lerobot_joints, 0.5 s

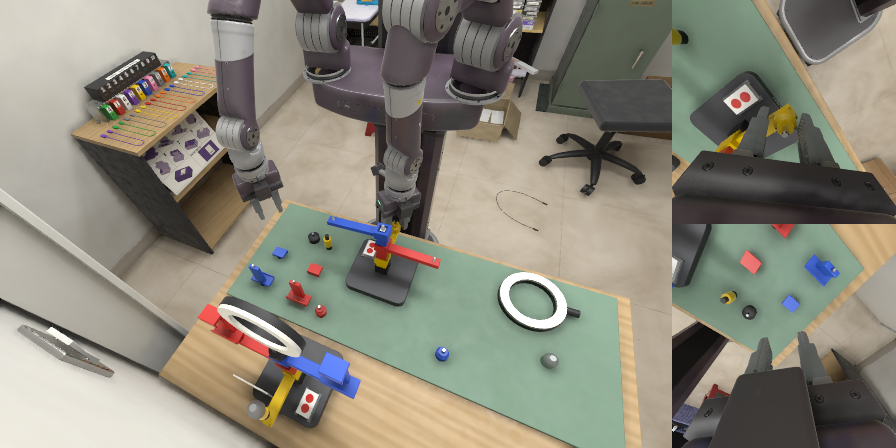R joints 0 25 38 91 0 26 -49, 437 -190 196, 0 0 -100, 76 -65 0, 36. L joints -22 29 53 103 -3 -7 69, 307 90 95, 4 -2 -100, -70 72 -5, 38. Torso joints 840. Base. Camera 809 227 765, -53 -33 -78, -41 90 -11
{"right_j1.pos": 0.0, "right_j2.pos": 25.2, "right_j3.pos": 37.7, "right_j4.pos": 91.0, "right_j5.pos": -0.4, "right_j6.pos": 26.2, "right_j7.pos": -49.2, "right_grip.pos": 38, "left_j1.pos": -21.6, "left_j2.pos": 28.7, "left_j3.pos": 52.8, "left_j4.pos": 102.8, "left_j5.pos": -2.8, "left_j6.pos": -7.3, "left_j7.pos": 68.5, "left_grip.pos": 41, "t1.pos": 839.6, "forward.pos": 0.0, "left.pos": 0.0, "turn_left.pos": 0.0}

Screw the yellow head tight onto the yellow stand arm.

{"right_j1.pos": 0.0, "right_j2.pos": 25.2, "right_j3.pos": 37.6, "right_j4.pos": 90.9, "right_j5.pos": -0.4, "right_j6.pos": 26.2, "right_j7.pos": -49.2, "right_grip.pos": 38, "left_j1.pos": -21.7, "left_j2.pos": 29.6, "left_j3.pos": 51.5, "left_j4.pos": 103.6, "left_j5.pos": -1.2, "left_j6.pos": -7.6, "left_j7.pos": 94.2, "left_grip.pos": 28, "t1.pos": 839.6, "forward.pos": -0.1, "left.pos": 0.1, "turn_left.pos": 0.0}
